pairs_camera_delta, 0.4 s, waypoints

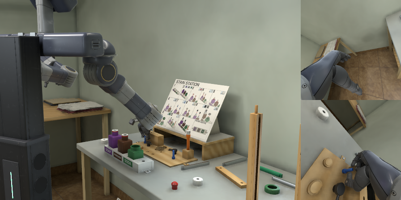R -25 218 1868, 20 91 36, -45 -24 86, 10, tips 18 29 106, 18 66 108, 6 43 74, -10 40 66, -22 39 60. L -577 -93 1956, 0 99 17, -45 15 -88, 96, tips 15 12 123, 21 -106 124, 4 -106 125, -13 -107 122, -28 -104 102. Base. Camera 564, 0 -99 -17

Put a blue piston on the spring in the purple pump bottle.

R: position x=-1 y=+2 z=+1 rotation rx=-0.2 ry=+0.1 rz=+0.7 grip=-7 thumb thumb_x=+0 thumb_y=+5 thumb_z=+0 index index_x=+1 index_y=-7 index_z=+0 middle middle_x=+0 middle_y=+0 middle_z=+0 ring ring_x=+0 ring_y=+0 ring_z=+0 little little_x=+1 little_y=+0 little_z=+0 | L: position x=+1 y=+0 z=+0 rotation rx=+0.1 ry=+0.0 rz=+0.0 | base forward=+0 left=+0 turn_left=+0.0
